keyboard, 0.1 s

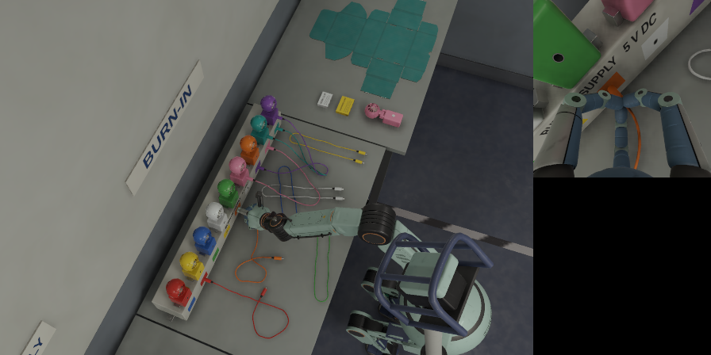R -161 1828 842, -56 63 53, 74 67 -1, 1, tips 0 -6 131, 8 4 133, -9 4 133. Base. Camera 1868, -4 88 47, 100 4 0

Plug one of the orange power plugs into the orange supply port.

> z19 thumb 0 -3 1 index 4 2 1 middle -3 2 1
